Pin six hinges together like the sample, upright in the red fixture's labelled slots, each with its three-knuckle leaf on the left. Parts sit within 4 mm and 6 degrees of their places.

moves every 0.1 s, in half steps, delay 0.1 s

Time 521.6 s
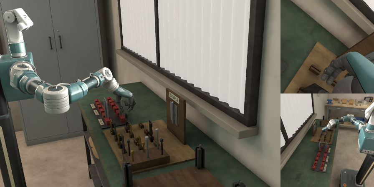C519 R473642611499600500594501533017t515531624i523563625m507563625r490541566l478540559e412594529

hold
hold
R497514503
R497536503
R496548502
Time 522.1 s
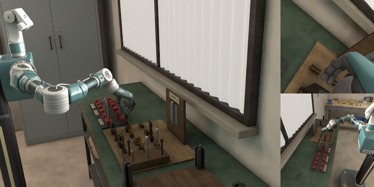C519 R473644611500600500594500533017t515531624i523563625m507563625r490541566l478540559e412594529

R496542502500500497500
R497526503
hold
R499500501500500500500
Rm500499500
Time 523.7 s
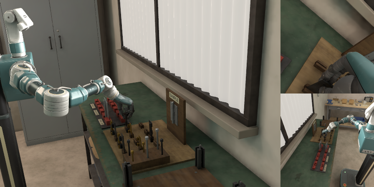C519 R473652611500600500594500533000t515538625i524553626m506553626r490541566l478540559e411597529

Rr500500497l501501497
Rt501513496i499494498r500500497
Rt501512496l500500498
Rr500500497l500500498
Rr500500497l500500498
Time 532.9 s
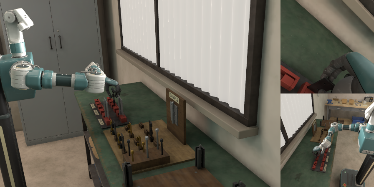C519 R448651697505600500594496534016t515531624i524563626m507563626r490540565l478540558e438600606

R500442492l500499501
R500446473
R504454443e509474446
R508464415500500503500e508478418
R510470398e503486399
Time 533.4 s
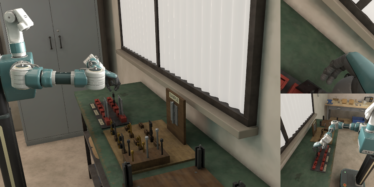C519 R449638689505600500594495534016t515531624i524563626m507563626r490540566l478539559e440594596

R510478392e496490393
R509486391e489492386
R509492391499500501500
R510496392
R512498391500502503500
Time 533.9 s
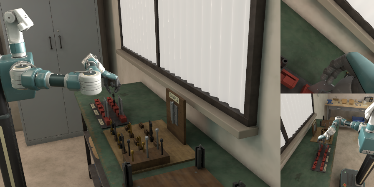C519 R452634661504600500594496535016t515531624i524563626m507563626r490540566l478539560e436592566

R510500389499502504500
R509500391e444490387
R509500396
R510502395500500503500
R510506392
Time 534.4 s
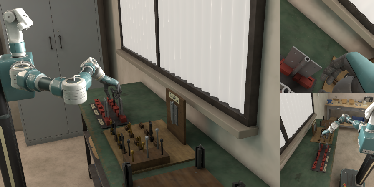C519 R455634635502600500594498534016t515531624i524563626m507563626r490540566l478539560e425591544

R510506389500502503500
R510506392
R510506392
R510506392
R508510398
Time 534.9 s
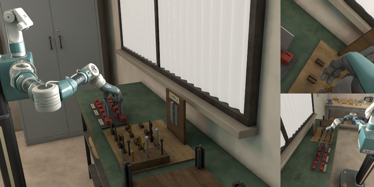C519 R458636604500600500594500533016t515531624i524563626m507563626r490540566l478539560e398588518

R507516411
R506522435
R504526463
R501522484
R497512497
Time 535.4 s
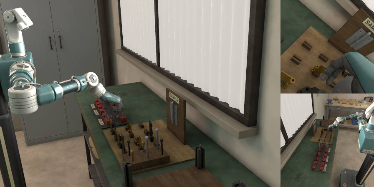C519 R460640587500600500594499533016t515531624i524563626m507563626r490540566l478539560e386586513

hold
R497498503
hold
R499506501
R497520503
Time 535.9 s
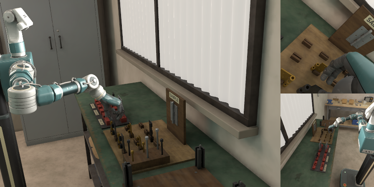C519 R460642586501600500594499533016t515531624i524563626m507563626r490540566l478539560e386586513

R497532503
R497538503499500501500
R497534503
R497528503
R499516501
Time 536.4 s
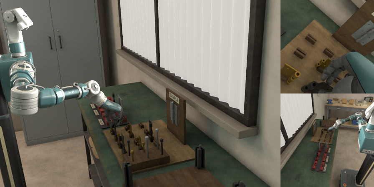C519 R460651586500600500594501533016t515531624i524563626m507563626r490540566l478539560e388587513

hold
R497500500
Rt500502500i500497500m499497500
Rt500504500i500495500m499494500
Ri500494500
Rt500504501i500494500m500494500
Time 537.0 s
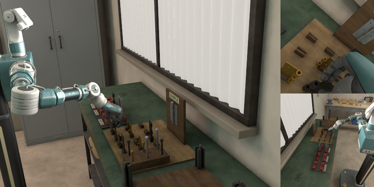C519 R460652586500600500594500533013t515533624i524560626m506560626r490540566l478539560e388588513

Rt500504501i500494500m500494500
Rt500504500i500494500m500494500
Rt500506500
Rt500504499i499498499m500498499
Rt500510497i499496498m500497498r500500499l501500499
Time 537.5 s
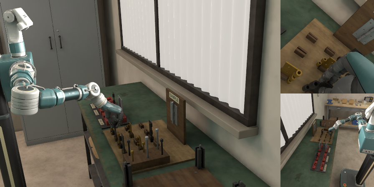C519 R460652586500600500594500533000t515537625i524552626m506552626r490540566l478539560e388588513

Rt501515494i498494497m500494496r500500497l501500497
Rt501516494i498493497m500493496
R499496501t501516494i498492497m499492496r500500497
R499478501r500500497l501501497
R497460503
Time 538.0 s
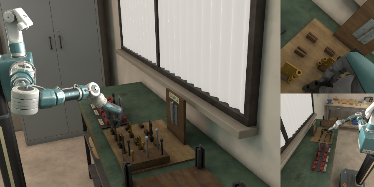C519 R460652586500600500594501533000t515539625i524552625m507552625r490540563l479539557e388588513

R496456502r500500497
R497462503r500501497l500500498
R499478501
R499490501r500501497l500500498
hold
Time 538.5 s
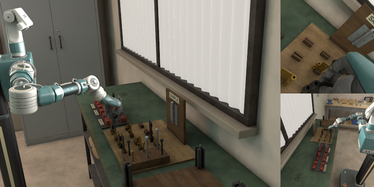C519 R460643586500600500594500533000t515539625i524552626m506552625r490541558l479540553e387587513

hold
R497474503r500501499l500501499
R497448506
R496436519
R494442538500500500500r499501499l500501499
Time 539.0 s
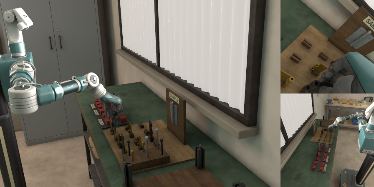C519 R460637587500600500594500533000t515539625i524552626m506552625r490542556l478541551e387586513

R491448571
R491452598
R488458612501500499500e594502555
R489460615e594492563
R488460612e592490575
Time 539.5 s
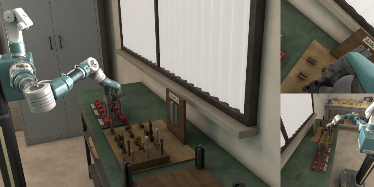C519 R459625608500600500594500533000t515539625i524552626m506552625r489542556l478542551e407587525

R487462614e588490585
R489468615e584488592
R489478618e577488596
R489488618501500499500e567490604
R487494619
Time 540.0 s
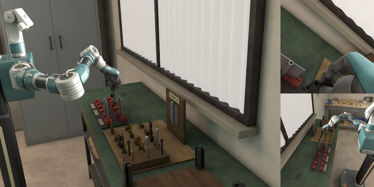C519 R457618634500600500594500533000t515539625i524552626m506552625r489542556l478542551e426585544

R487498619
R487498617501502499500
R490498605
R490500589501500499500e519494583
R492508564e511498559
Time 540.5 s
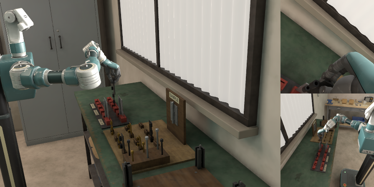C519 R454617666500600501595499532000t515539625i524552626m506552625r489542556l478542551e439583578

R493518546e506504541
R494548536501500499500
R494574536
R494588533
R495584528
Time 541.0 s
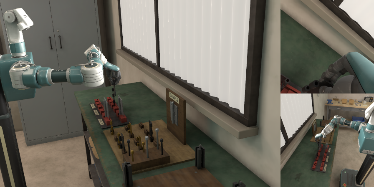C519 R453626677501600502595499532000t515539625i524552626m506552625r489542556l478542551e440587585

R495566520
R496546513e499520510
R497524506
R499512501
R497506500
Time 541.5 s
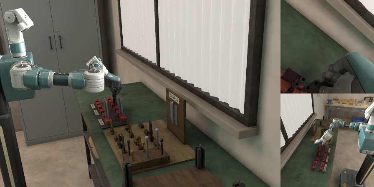C519 R453642681501600502595498532000t515539625i524552626m506552625r489542556l478542551e440595589

R497506500t502515495i498491497r500501500
hold
hold
hold
R499500501
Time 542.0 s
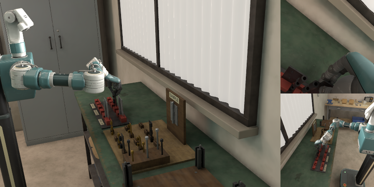C519 R453643681501600502595498532000t515539625i525551626m506552625r490543556l478542551e439596589

R497500506
R496502510501502499500
R495504512
R496508507
R499508504
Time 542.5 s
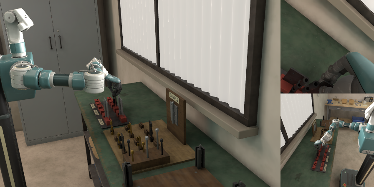C519 R453644683502600503595498531000t515539625i525551626m506552625r490543556l478542551e439596591

R500510503
R499510501
R499510501
R499510501
R497510500
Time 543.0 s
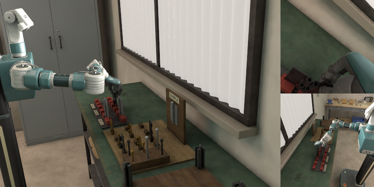C519 R453647683502600502595498531000t515539625i525551626m506552625r490543556l478542551e439598591

R497512500
R497512500t503516494
R499512501
R499510501
R497510500
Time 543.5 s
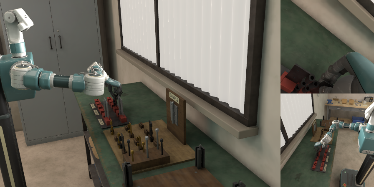C519 R453650683502600502595498531000t516539625i525551626m506552625r490543556l478542551e439600591

R497510500
R497510500
R499510501
hold
R497498500
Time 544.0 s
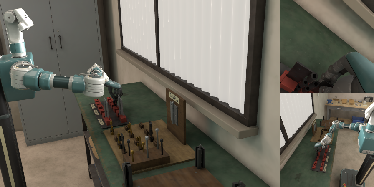C519 R453653683502600503595497531000t516539625i525551626m506552625r490543556l478542551e439601591

R496498502
hold
hold
hold
hold
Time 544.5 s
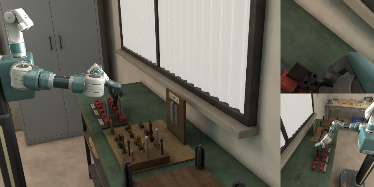C519 R453652683502600503595498531000t516539625i525551626m506552625r490543556l478542551e439601591

hold
R499498501501500501500
R499496501i497491496
R499496504503500500500
R495496509
R492498512
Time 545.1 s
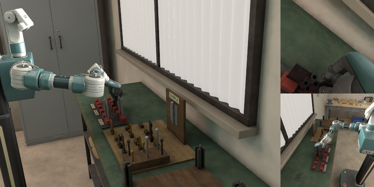C519 R453652684501600504595498531000t516539625i525551625m506552625r490543556l478542551e439601591

R492500514
R492500514
R493498513501500501500
R495498509
hold
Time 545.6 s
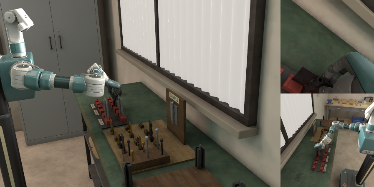C519 R452652687501600505595498531000t516539625i525551625m506552625r490543556l478542551e439602593

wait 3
Rt502514495i497492497m500494497
R499500501t501506498i499497499m500498499
Rt500499500i500501500m500501500
Rt500499500
Rt500498500i500502500m500502500
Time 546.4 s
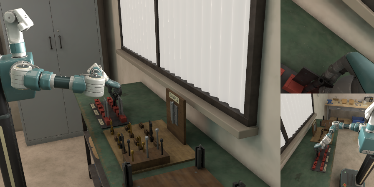C519 R452652687500600505595498531001t515536625i525553626m506553626r490543556l478542551e439602594

Rt500498500i500502500m500502500
Rt500496500i500505500m500505500
Rt500494500i500510500m500509500r500499502l500499501
Rt500496500i500508500r500498506l501498505
Rr500498504l501497505
Ri499502500r500498507l501499506
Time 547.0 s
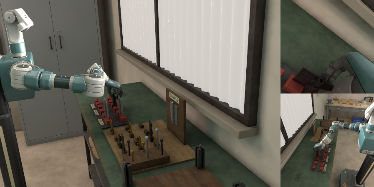C519 R452652687500600505595498531015t515531625i524561626m506561625r490542558l478541552e439602594

Rr500499505
Rl500500503
Rr500500502
Rl500500501
R497482500r500500501l501500501
R497458500
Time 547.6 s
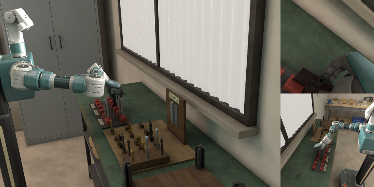C519 R452652687500600505595498531017t515531625i523563626m506563626r490540565l478539559e439602594

R500440497
R504436490e505464488
R516438465e504462463
R529446437e500466435
R539462414
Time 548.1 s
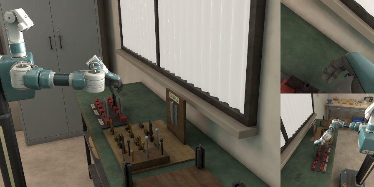C519 R453639684501600505595498531017t515531625i523563626m506563626r490540566l479539559e440595590

R545478405
R549490401497500500500
R549496401
R547500399e470496409
R549502398497498500500e464496409
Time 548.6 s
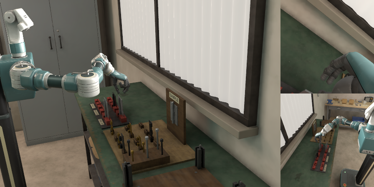C519 R467634657501600504595498531017t515531625i523563626m506563626r490540566l479539559e434592561

R549500398e462494418
R549502398497500500500e461494425
R549504398497500500500
R550504399
R550504399
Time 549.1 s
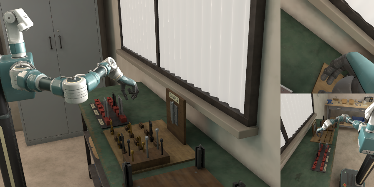C519 R479634633500600502595499532017t515531625i523563626m506563626r490540566l479539559e426591545

R549504398497500500500
R549504398
R550502399e468496464
R549504398e472494471
R547504399499500499500e476492475
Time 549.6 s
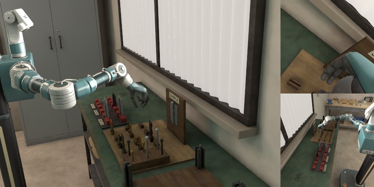C519 R494636603500600501595500533017t515531625i523563626m506563626r490540566l479539559e415591532

R542510408
R538514421
R526520445500500500500
R513526471
R503520491
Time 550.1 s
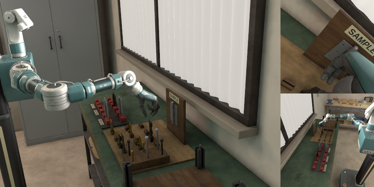C519 R504640583500600501594500533017t515531625i523563626m506563626r490540566l479539559e412591529

hold
hold
hold
hold
R499512501
R499526501
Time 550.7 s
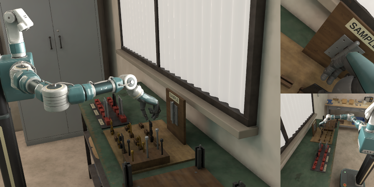C519 R504642583500600500595499533017t515531625i523563626m506563626r490540566l479539559e412592529

R497538500
R497538500
R497532500
R497522503
R497512503
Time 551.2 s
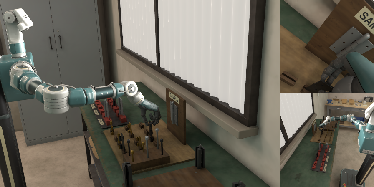C519 R504651582500600500595500533017t515531625i523563626m506563626r490540566l479539559e412594529

hold
R497498500
Rt500505500i500497500m500497500
Rt500507500i500494500m500494500
hold
